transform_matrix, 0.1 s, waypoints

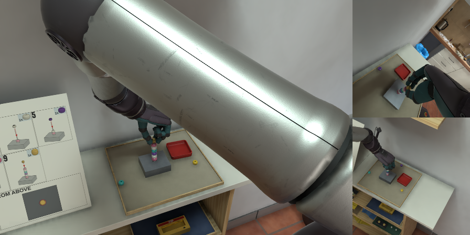R 617 -61 118, 0 0 -100, -1 -100 0, 7, tips 15 34 125, 24 57 126, 7 56 126, -10 40 66, -22 39 59. Camera 70 244 630, 67 -47 -57, -56 -83 2
matrix: 1.000 -0.013 -0.002 0.617 -0.013 -1.000 -0.002 -0.061 -0.002 0.002 -1.000 0.118; gripper: 0.007; thumb: 0.015 0.034 0.125; index: 0.024 0.057 0.126; middle: 0.007 0.056 0.126; ring: -0.010 0.040 0.066; little: -0.022 0.039 0.059

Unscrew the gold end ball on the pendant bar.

matrix: 1.000 0.029 0.001 0.618 0.029 -1.000 0.000 -0.060 0.001 0.000 -1.000 0.117; gripper: 0.000; thumb: 0.016 0.045 0.122; index: 0.023 0.052 0.124; middle: 0.006 0.054 0.124; ring: -0.010 0.040 0.063; little: -0.021 0.039 0.057
